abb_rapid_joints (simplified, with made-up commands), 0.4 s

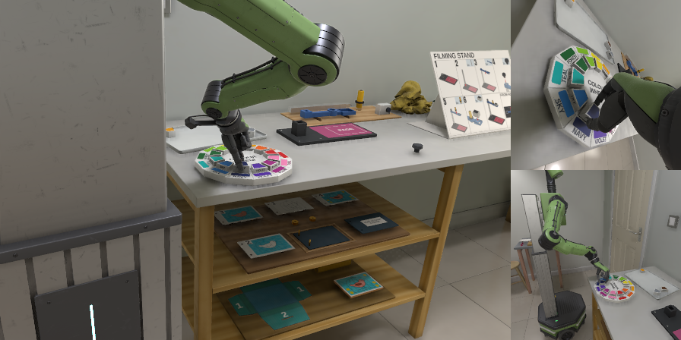R joints -39 57 114 -66 69, 275 -481 45, -19 -28 -94, 83 -56 0, 18, tips 15 24 124, 16 68 125, 6 45 63, -10 43 56. Torso joints 766. Base. Camera -703 92 488, 78 -49 -38, -51 -86 6
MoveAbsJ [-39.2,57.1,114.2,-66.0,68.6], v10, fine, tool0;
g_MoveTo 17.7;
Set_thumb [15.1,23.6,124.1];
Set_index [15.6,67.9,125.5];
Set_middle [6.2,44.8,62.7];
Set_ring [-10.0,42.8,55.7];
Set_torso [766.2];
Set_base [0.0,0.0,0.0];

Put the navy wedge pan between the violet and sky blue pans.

MoveAbsJ [-38.7,56.0,112.9,-64.5,67.4], v20, fine, tool0;
g_MoveTo 18.9;
Set_thumb [15.1,22.0,124.2];
Set_index [15.4,69.7,125.4];
Set_middle [6.2,44.9,62.6];
Set_ring [-10.0,42.8,55.6];
Set_base [0.2,0.0,0.0];
